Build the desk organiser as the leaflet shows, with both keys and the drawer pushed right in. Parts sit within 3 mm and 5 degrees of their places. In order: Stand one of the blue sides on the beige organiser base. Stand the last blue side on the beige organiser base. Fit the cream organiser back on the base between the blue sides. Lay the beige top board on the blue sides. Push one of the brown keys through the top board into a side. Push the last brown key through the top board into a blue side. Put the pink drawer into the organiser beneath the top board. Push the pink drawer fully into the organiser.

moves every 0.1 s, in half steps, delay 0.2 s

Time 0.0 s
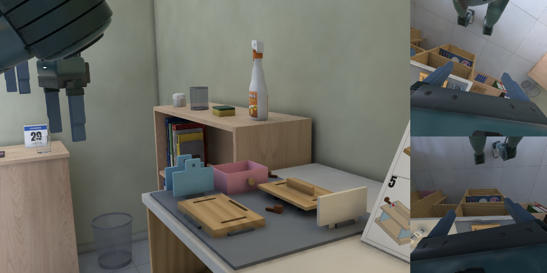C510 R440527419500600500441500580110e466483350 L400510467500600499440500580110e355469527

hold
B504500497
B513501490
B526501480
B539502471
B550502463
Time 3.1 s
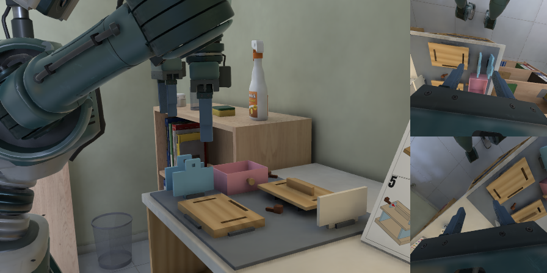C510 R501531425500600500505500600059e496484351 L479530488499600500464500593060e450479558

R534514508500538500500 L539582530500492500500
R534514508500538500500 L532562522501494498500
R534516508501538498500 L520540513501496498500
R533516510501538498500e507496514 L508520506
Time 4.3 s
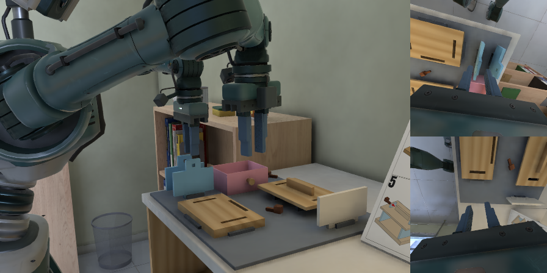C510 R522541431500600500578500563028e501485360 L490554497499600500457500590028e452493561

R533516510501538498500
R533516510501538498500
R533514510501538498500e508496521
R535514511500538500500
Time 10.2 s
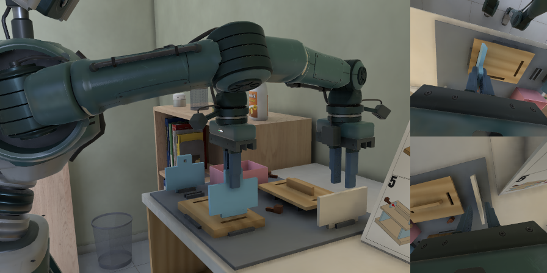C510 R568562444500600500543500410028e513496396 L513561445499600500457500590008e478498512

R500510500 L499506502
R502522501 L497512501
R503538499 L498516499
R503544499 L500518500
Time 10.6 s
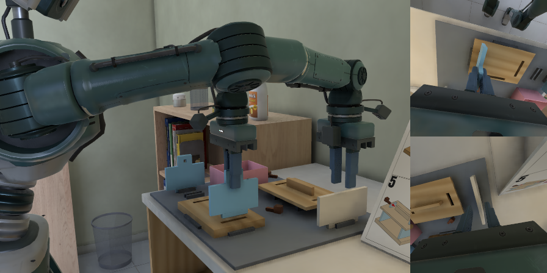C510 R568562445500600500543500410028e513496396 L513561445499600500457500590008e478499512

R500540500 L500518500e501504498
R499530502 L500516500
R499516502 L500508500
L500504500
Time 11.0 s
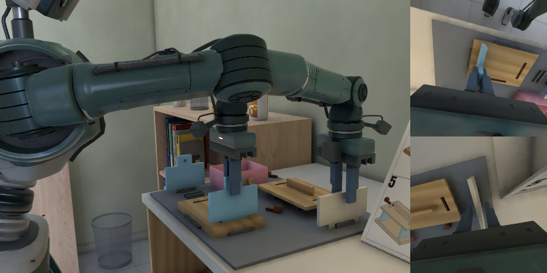C510 R569570444500600500543500410028e514501396 L513565445499600500457500590008e479500512

hold
R501500498498500499472
hold
R500500500500500500500
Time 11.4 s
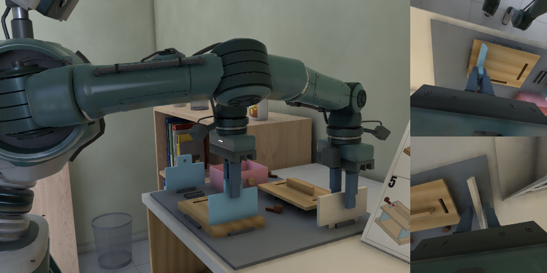C510 R569572445500600500543500410028e514502396 L513566445500600500457500590008e479500512

hold
hold
hold
R500498500
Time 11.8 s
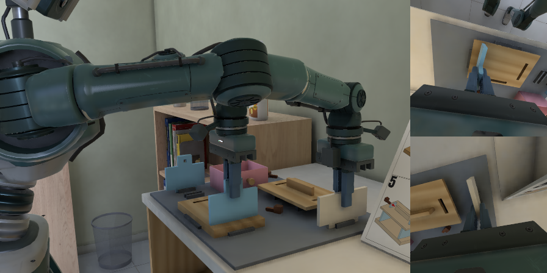C510 R569572444500600500543500410008e514502396 L513566445500600500457500590008e479500512

R500484500
R500468500
R500458500
R502460501
R500476500
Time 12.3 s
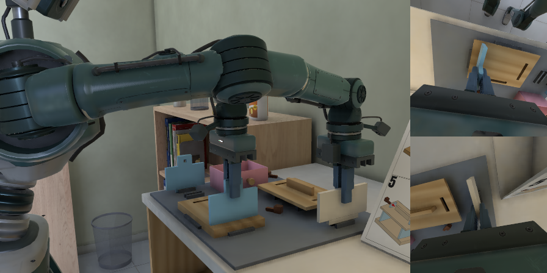C510 R569569444500600500543500410007e513500396 L513566445500600500457500590008e479500512

hold
R500500500
hold
L500502500500500500511
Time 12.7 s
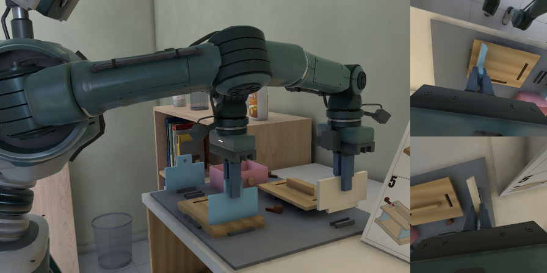C510 R568564444500600500543500410007e513497396 L513566445500600500457500590008e479500512

hold
hold
hold
R500498500 L500498500
L500484500
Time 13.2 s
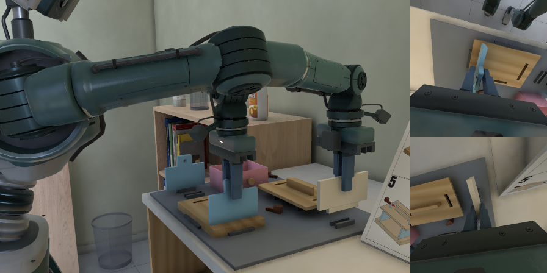C510 R569564444500600500543500410007e513497396 L513566445500600500457500590019e479500512

L500468500
L499452502
R499500502500502500500 L498446504500500500509
R494494504500512500500 L496456509
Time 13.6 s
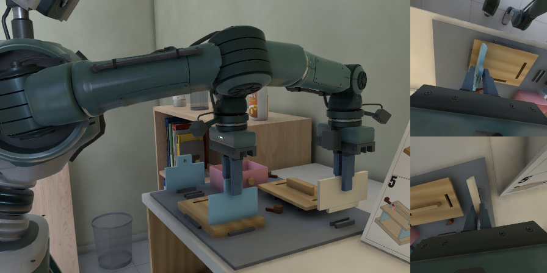C510 R569564444500600500543500410007e513497396 L513563445500600500457500590019e478499512

R490488509500524500500 L493474517
R484482513500532500500 L485488535
R481482514500536500500 L476496555
R481482514500536500500 L467500577
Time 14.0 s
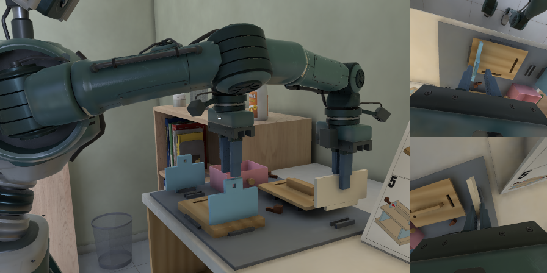C510 R568563445500600500538500407007e513496396 L512554446500600500457500590028e477494514

R483482514500536500500 L459500591
R483482514499538502500e496478505 L456500598e458490597
R480480515500538500500 L457500601e451488599
R480480515500536500500 L457500601
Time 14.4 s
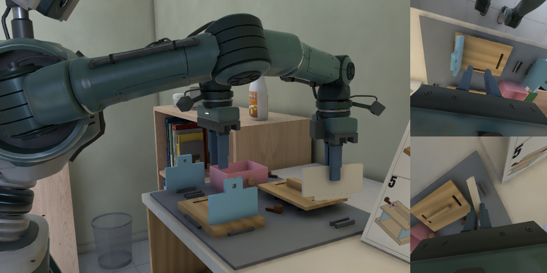C510 R564559448500600500510500400007e512493395 L505553462500600500457500590028e473493530

R481480514500536500500 L455502600
R483482514500536500500 L455502600
R483482514500538500500 L457502601
R481482514502538501500 L458504597
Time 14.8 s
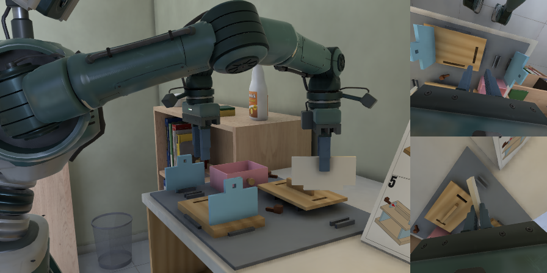C510 R560555451500600499483499402007e511489396 L496553483500600499457500590028e462492550

R482482512502536501500 L459504591
R487484510500528500500 L468504569e436504547
R490488509500520500500 L480502546
R494494504500512500500 L493500521
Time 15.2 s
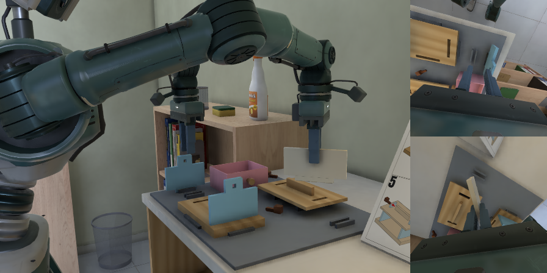C510 R556551454500600500457500410007e510485396 L487554503500600499457501590028e446495567

L498500506
hold
hold
L502514501
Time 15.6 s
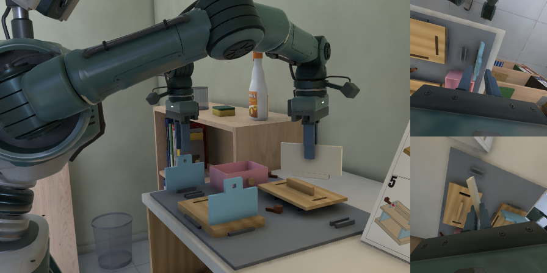C510 R555549455500600500448500415007e510484397 L484554509499600499457500590028e440495570

L504528502
L502544501
L503550499501500498500
L501548498
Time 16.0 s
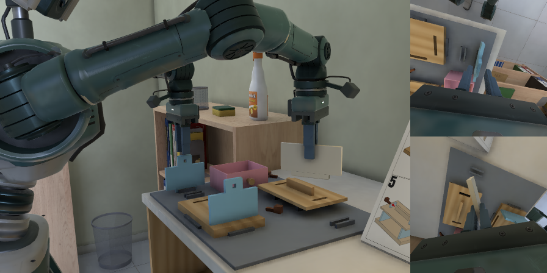C510 R555549455500600500448500415007e510484397 L484556509499600500457500590028e440496570

L500536500
L500520500
L500506500
hold
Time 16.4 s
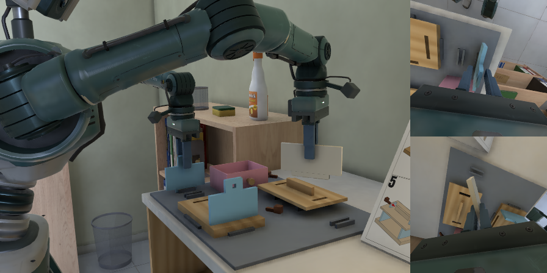C510 R555549455500600500448500415007e510484397 L485567509500600500457500590028e442501570

L500498500500500500472
hold
hold
L500500500
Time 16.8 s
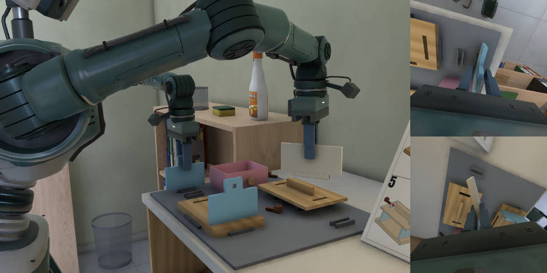C510 R555549455500600500448500415007e510484397 L485567509500600500457500590024e442501570

hold
hold
L500498500
L500484500
L500468500
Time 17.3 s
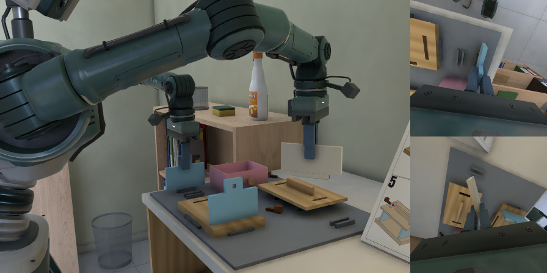C510 R555549455500600500448500415007e510484397 L485567509500600500457500590008e442501570

L500460500
L498462499
L500474500
hold
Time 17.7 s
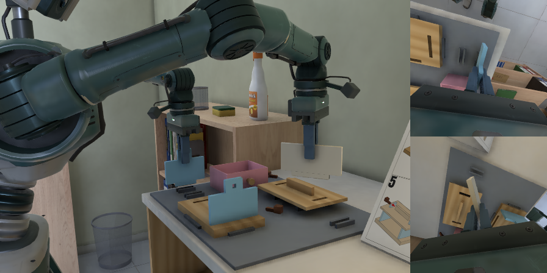C510 R555549455500600500448500415007e510484397 L485562509500600500457500590008e441499570

hold
hold
L505502489e509490493
L509502473
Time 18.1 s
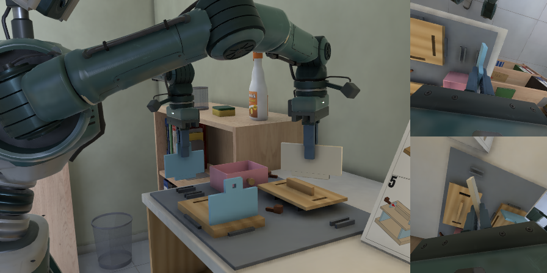C510 R555549455500600500448500415007e510484397 L485559509500600500457500590008e441498570

L519502450
L529504428
L534504415
L536504411
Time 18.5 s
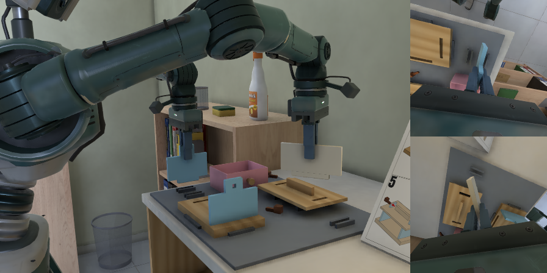C510 R555549455500600500448500415007e510484397 L488559502500600500457500590008e446496567

L533504412
L530504419
L523502440
L516500463
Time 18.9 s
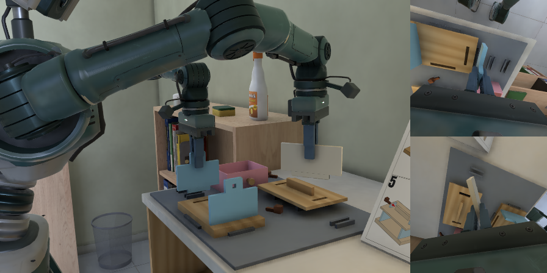C510 R555549455500600500448500415007e510484397 L494560486499600501457499590008e461496553

L507500483
hold
hold
L500500500
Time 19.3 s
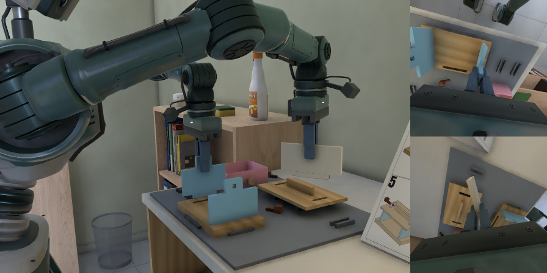C510 R555549455500600500448500415007e510484397 L498560477500600500457500590008e467497545

L500502500
L500506500
L499512502e499500502
L499516502e499502502
L500518500498500499500e498504504
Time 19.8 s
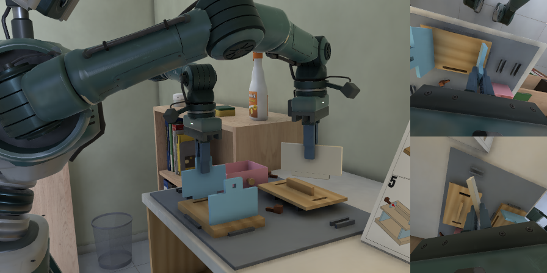C510 R555549455500600500448500415007e510484397 L498561477500600500457500590008e467497545

L500518500e500506500
L500518500500500500500e503510499
hold
hold
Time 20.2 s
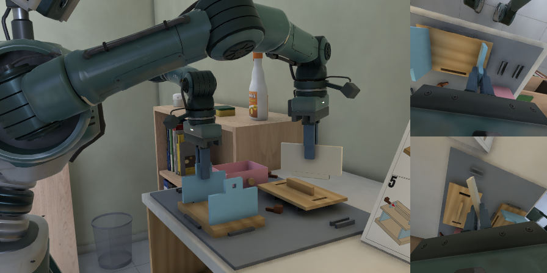C510 R555550455500600500448500415007e510484397 L498565477500600499457500590008e467498545

hold
hold
L500504500500500500511
hold
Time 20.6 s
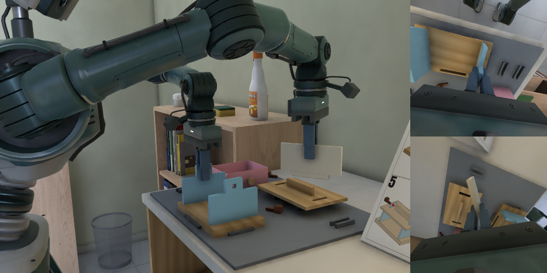C510 R555549455500600500448500415007e510484397 L498566477500600500457500590008e467499545

hold
hold
L500496500
L500482500
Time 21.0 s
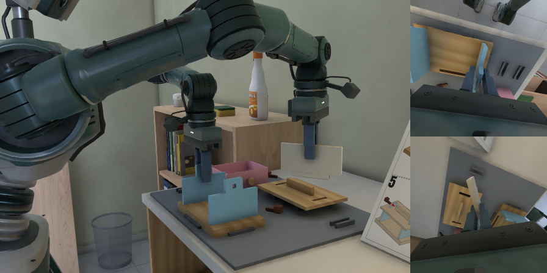C510 R555550455500600500448500415007e510484397 L498566477500600500457500590019e467499545

L500466500
L499450502
L503444503500496500511
L509456510500490500500
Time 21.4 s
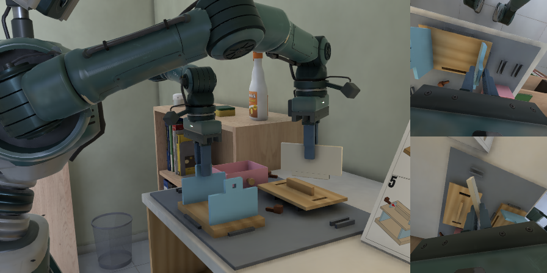C510 R555549455500600500448500415007e510484397 L498561477500600500457500590019e467497545

L514476519500484500500
L523492532500474500500
L529498539500466500500
L531500544499464502500
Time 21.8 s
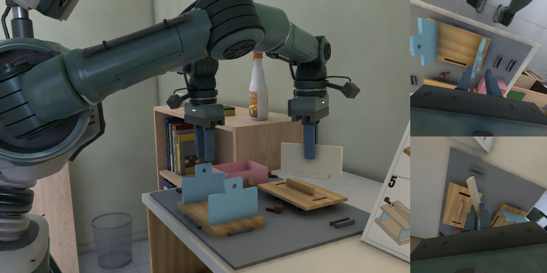C510 R555549455500600500448500415007e510484397 L500554480500600500449500586030e465493546

R499500502 L533500545500462500500
R488502503500506500500 L533502545500462500500
R473502508500512500500 L533502545500462500500
R453504513500520500500 L533500545500462500500
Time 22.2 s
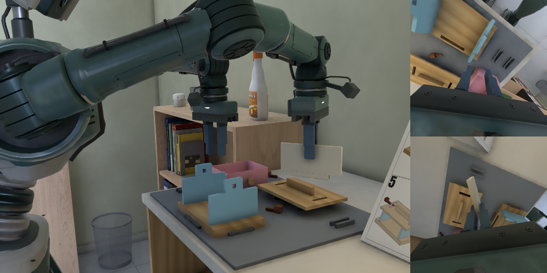C510 R554549455500600500448500415007e510484397 L507554489500600500428500569030e463494550

R436506518499528502500 L533500545502462501500e493494506
R426508520499532502500 L533500545502462501500
R423508523502534501500 L534500543500462500500
R423506523502534501500e488470503 L533500545500462500500
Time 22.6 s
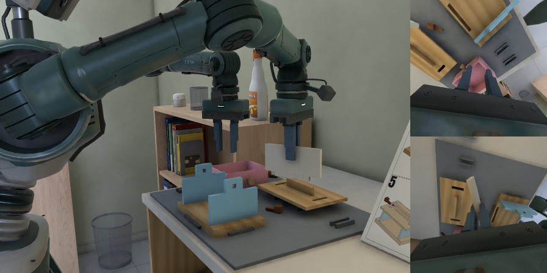C510 R544551458500600499434499424007e509481395 L514554498499600500412499547030e461494552

R425506522499534502500 L531500544500462500500
R425506522499534502500 L532500542500462500500
R428508521502532501500 L534502543500462500500
R443506517502524501500 L534502543502462501500
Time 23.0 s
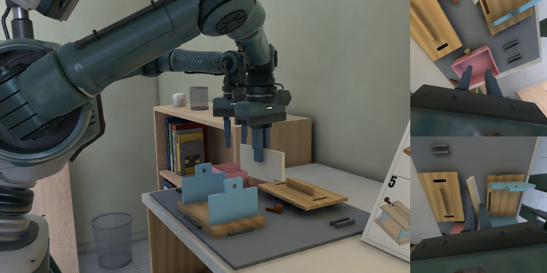C510 R529552462499600500420499440007e506475395 L520554506499600499403499524030e461494553

R463504510499516502500 L532500542503464499500
R482502506499508502500 L526500535501470498500
R495500502500504500500 L519502526500478500500
L510502513500488500500
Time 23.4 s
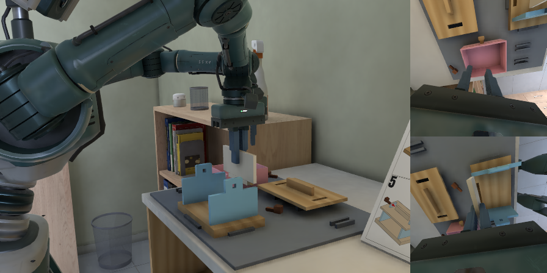C510 R517553466499600500410499456007e505472397 L527554515499600500400499496030e461495552

hold
hold
R500508500
R498516499
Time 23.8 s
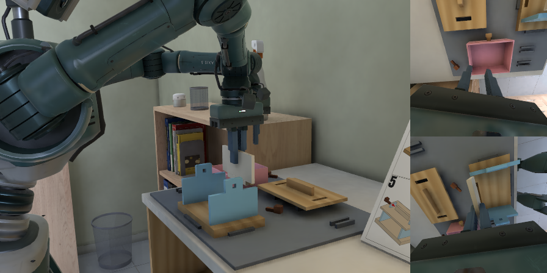C510 R517553466499600500410499457007e504471398 L529554519499600500401499486030e462495552

R498526499
R500534500
R500546500
R499554502
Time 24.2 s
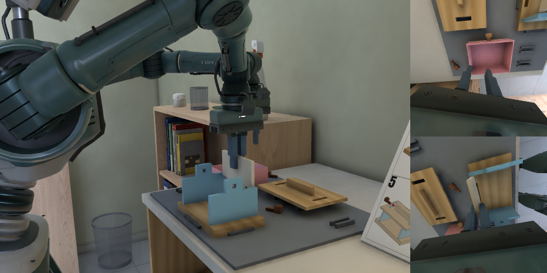C510 R516556466499600500410499457007e505473398 L529554519499600500401499486030e462495552

R500548500
R500536500
R500528500
R500522500
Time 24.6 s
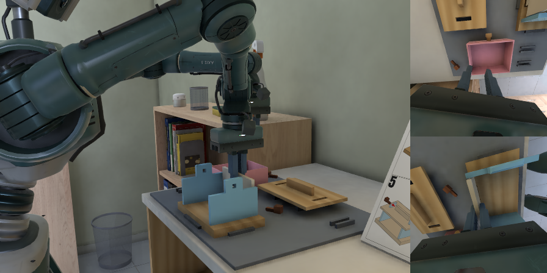C510 R516567466499600500410499457007e507477401 L529554519499600500401499486030e462495552

R500514500
hold
hold
hold
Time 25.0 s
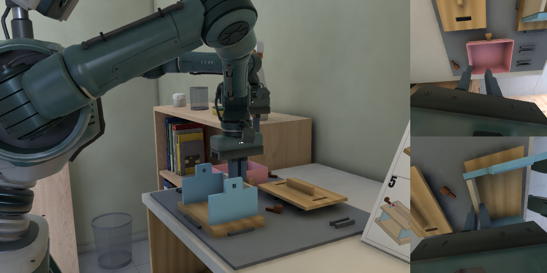C510 R516570466499600500410499457007e508479402 L529554519499600500401499486030e462495552

R500506500500498500512
hold
hold
hold
R500490500 L506498507500496500500
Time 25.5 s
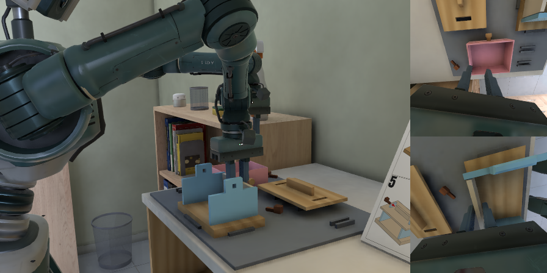C510 R516571466499600500410499457019e508480402 L529554519499600500401499486030e462495552

R500478500 L514500517500486500500
R502464501 L522502529500476500500
R504454502 L529502539500468500500
R517450505500500500513 L532504542500464500500
